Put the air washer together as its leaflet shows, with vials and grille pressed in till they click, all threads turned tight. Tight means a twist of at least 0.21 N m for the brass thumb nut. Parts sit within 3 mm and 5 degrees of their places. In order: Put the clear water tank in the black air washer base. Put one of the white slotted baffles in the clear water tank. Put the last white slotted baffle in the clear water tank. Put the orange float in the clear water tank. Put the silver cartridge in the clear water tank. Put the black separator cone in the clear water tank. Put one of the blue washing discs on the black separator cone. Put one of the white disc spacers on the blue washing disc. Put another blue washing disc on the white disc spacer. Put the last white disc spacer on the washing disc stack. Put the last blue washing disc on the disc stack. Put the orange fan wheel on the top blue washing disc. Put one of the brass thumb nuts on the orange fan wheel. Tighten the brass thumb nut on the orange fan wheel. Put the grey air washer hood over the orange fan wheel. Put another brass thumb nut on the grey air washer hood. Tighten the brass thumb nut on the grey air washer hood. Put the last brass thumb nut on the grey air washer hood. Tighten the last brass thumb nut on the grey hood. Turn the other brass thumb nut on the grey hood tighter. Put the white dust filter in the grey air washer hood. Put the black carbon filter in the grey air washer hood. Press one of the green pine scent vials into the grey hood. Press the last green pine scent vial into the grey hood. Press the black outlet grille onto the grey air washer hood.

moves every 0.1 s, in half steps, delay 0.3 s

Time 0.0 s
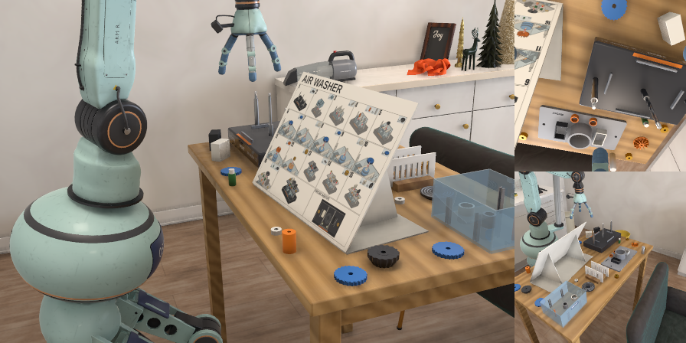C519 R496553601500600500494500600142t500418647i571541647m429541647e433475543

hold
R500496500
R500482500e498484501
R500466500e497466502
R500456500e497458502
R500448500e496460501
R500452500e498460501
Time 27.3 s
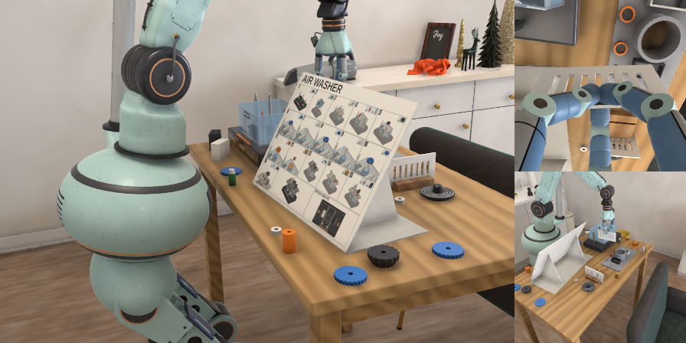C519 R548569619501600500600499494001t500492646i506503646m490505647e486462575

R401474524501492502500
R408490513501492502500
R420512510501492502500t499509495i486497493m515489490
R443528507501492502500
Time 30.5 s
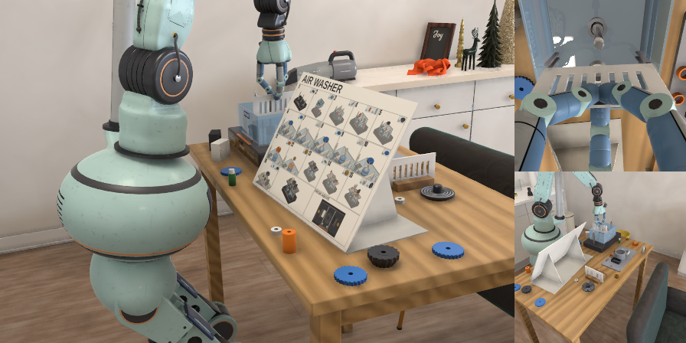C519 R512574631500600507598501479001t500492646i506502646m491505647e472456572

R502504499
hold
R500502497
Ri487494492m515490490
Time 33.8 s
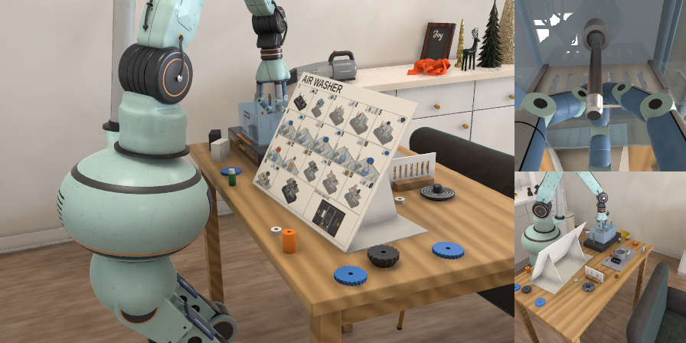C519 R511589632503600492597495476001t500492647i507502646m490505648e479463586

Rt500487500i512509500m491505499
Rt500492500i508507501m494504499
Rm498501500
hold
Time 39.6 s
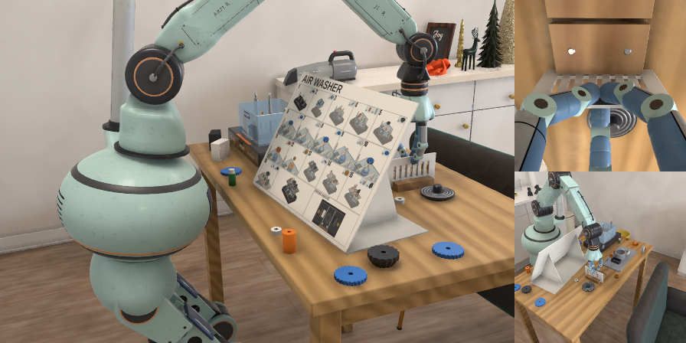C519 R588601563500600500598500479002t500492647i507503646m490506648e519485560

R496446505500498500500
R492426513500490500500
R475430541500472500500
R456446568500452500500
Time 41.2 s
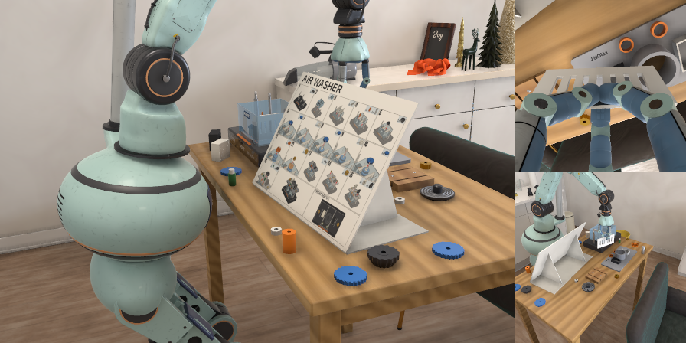C519 R557572610500600500555500583001t500492646i506502646m491506647e491465574

R426474575501434502500i487495492m515489490
R421474571501432502500
R415474563503432500500
R410476554503434500500
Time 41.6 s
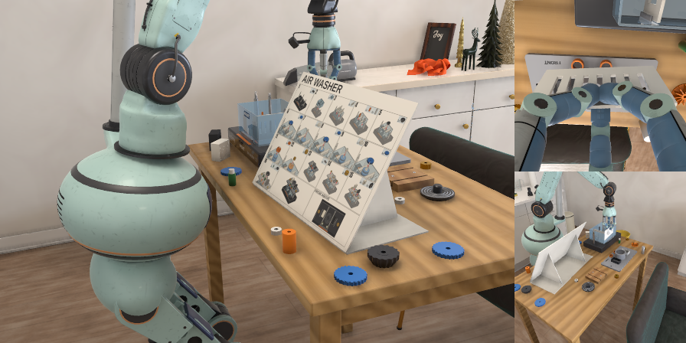C519 R541566630500600500502500600001t500492646i506502646m491506647e483462579

R406478547501434502500
R407484542500432500500
R419504535500430500500
R433526527501432502500
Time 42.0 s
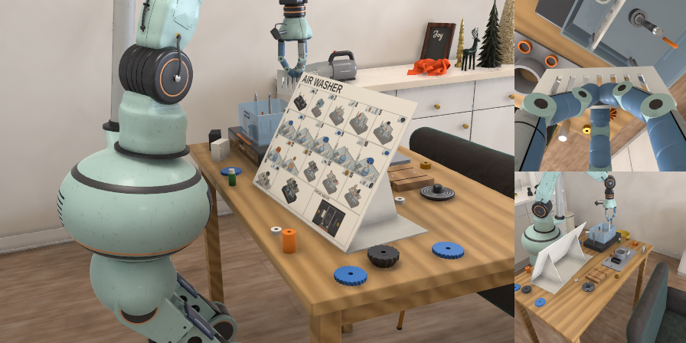C519 R524561642500600501458499591001t500492646i506502646m491505647e477459580

R460534517501448502500
R485530506501470502500
R498518501501488502500
hold
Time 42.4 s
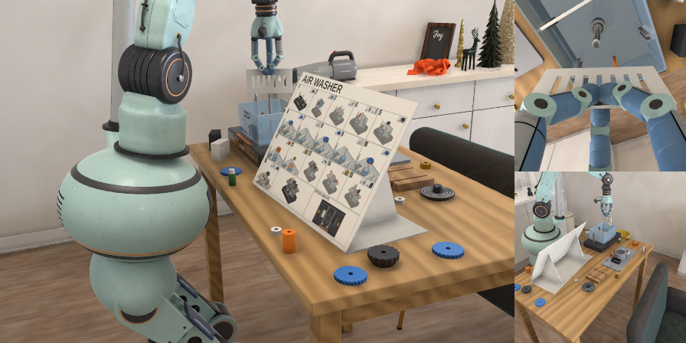C519 R505563651500600500416500554001t500492646i506502646m491505647e472459582

R500500500500500500500
hold
Ri488496493
R500504497504504499500
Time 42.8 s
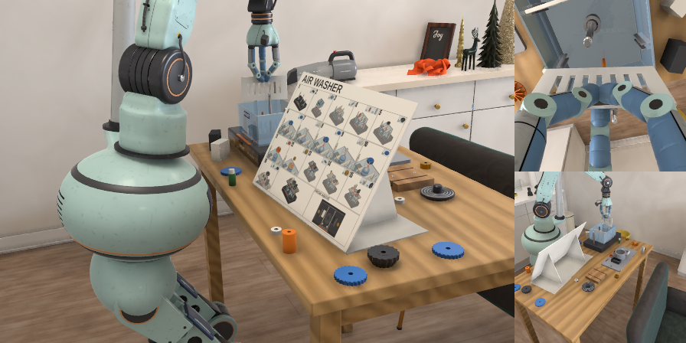C519 R504566651499600501411499546001t500492646i506502646m491505647e472459583

R498508497507506500500
R498510497506506498500
R499510498
R500510500
R500512503499496498500
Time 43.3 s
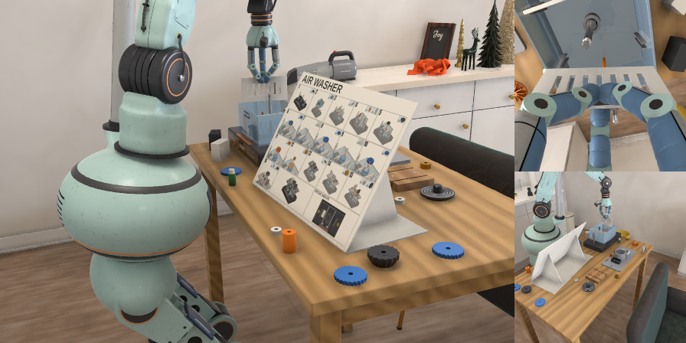C519 R504567651500600504413498548001t500492646i506503646m491505647e472458582

R500512503496490498500
R498510504494486499500
R499508506492484499500
R499508506490482497500
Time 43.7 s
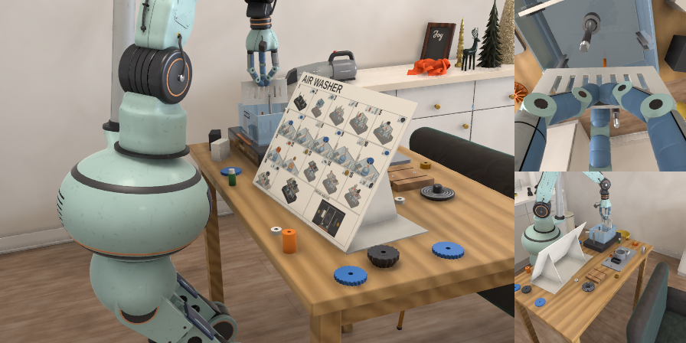C519 R504570651501600504412499547001t500492646i506503646m491505647e472459583

R499510506490480497500
R499510506492482499500
R499510506492484499500
R500510503492486499500
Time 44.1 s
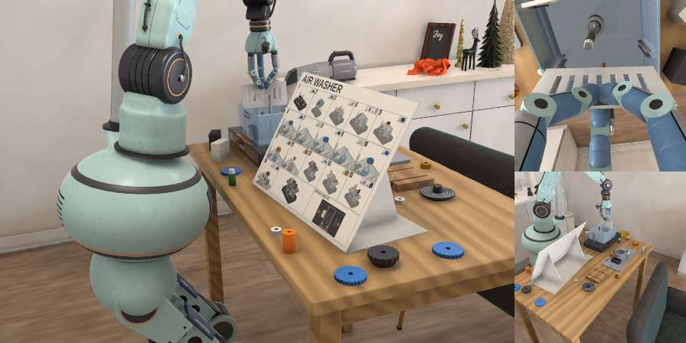C519 R504571652502600498407502537001t500492646i506503646m491505647e473461586

R500508503494490499500
hold
hold
hold
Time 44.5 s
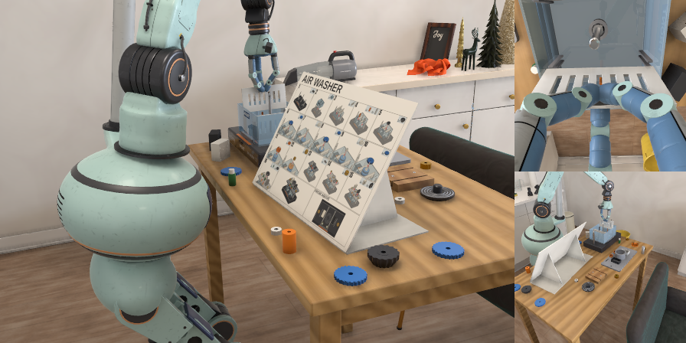C519 R504574652503600492403505525001t500492646i506503646m491505647e474463590

R500502500
R500504500501498502500
R500506500500498503500
R500504500
hold
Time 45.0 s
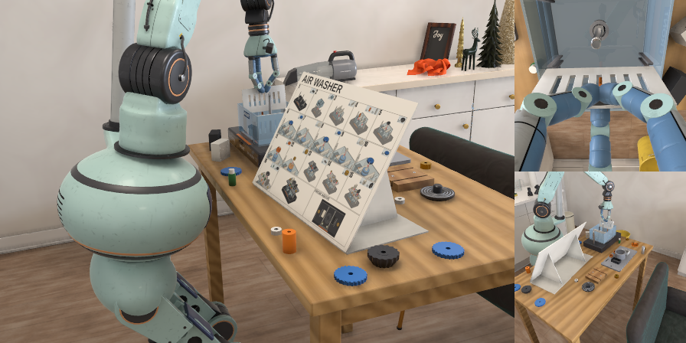C519 R504574653504600491403506523001t500492646i506503646m491505647e474463591

R501502502
R500502503
hold
R500502503
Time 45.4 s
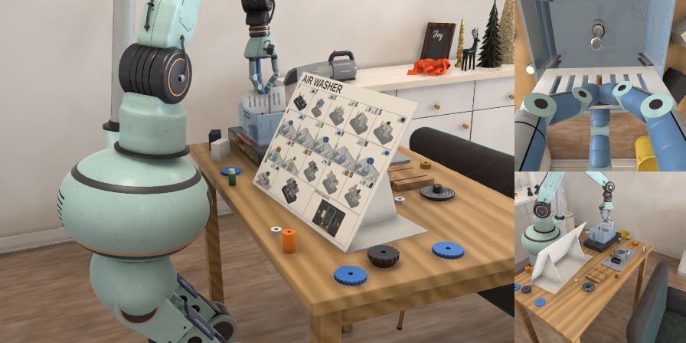C519 R504575653502600491403504522001t500492646i506503646m491505647e474464592

R498502504
hold
R500502500503500500500
R502500496507500502500i488497494m515488489
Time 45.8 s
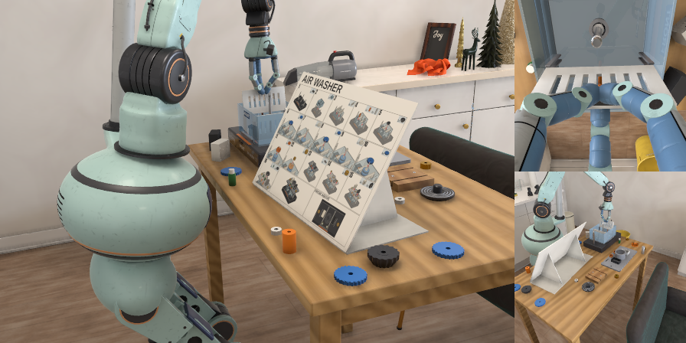C519 R504575653502600491403504522001t500493646i506503646m491506647e474464592

R504502492510500503500
R504504489512500503500
R503506490512500503500
R503506490511500504500
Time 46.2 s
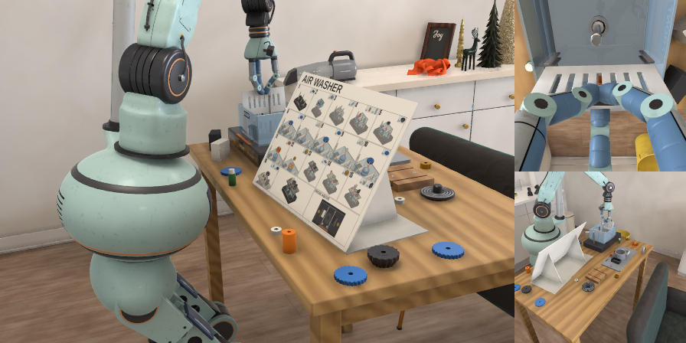C519 R504576653502600493403503523001t500493646i506503646m490505647e474463591

hold
hold
R500500500
hold
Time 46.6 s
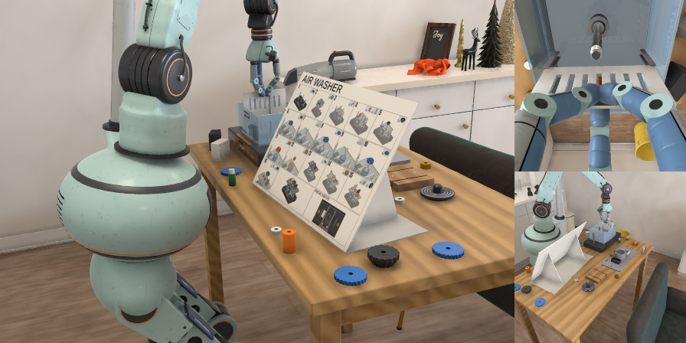C519 R504577651499600502403499523001t500493646i506503646m490505647e475462587

hold
R500510500503500500500
R500524500504500502500
R500536497504500502500
R500542497504500502500
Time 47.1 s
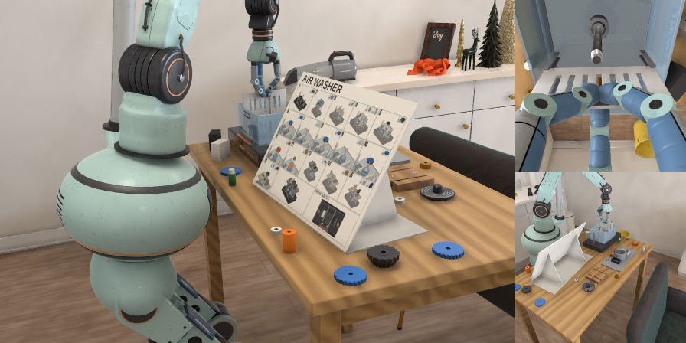C519 R504577651499600503403498523001t500493646i506503646m490505647e475462587

R500540497
R502534499
R500520500
R500508500
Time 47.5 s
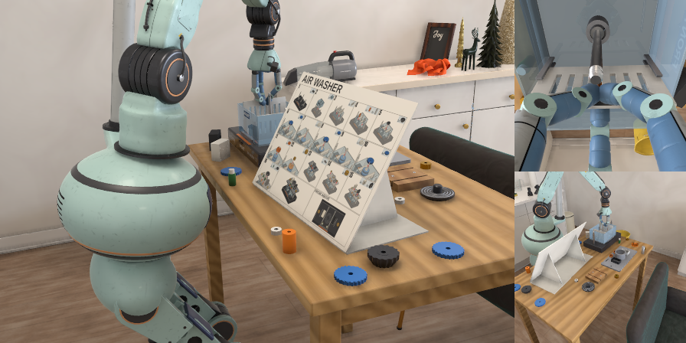C519 R504584651497600505403496522001t500493646i506503646m490505647e477463589

hold
hold
Rt500506497i493498497m510493494
Rt500501499i499500499m502499499
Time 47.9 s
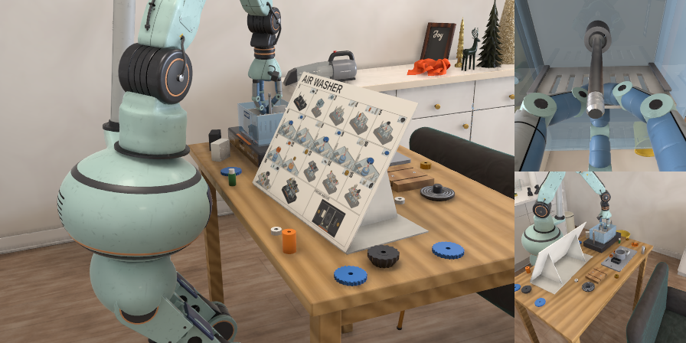C519 R504589651497600506403496523001t500493646i506503646m490505647e478465591

Rt500498500i501501500m499501500
Rt500496500i503502500m497501500
Rt500492500i508505500m494503499
Rt500487500i512508500m490505499
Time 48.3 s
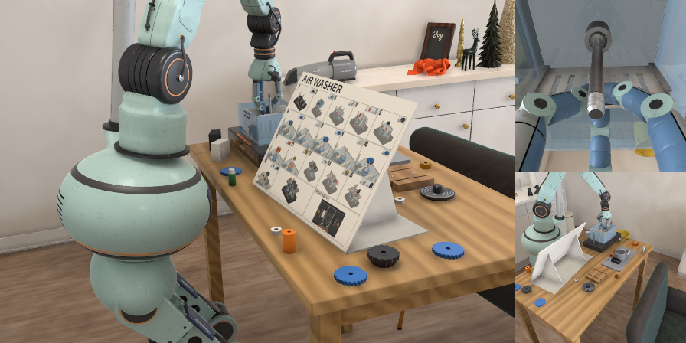C519 R504589651497600506403496523003t500492646i507503646m489506648e478465591

Rt500491500i510507500m494504499
Ri505504500m497502500
hold
hold
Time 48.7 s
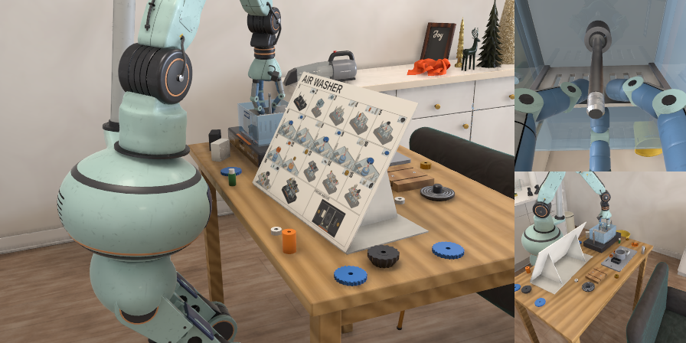C519 R504589651497600506403496523025t500480646i517509646m481510647e478465591

R500496500
R500484500
R500462500
R499436498
R500414493
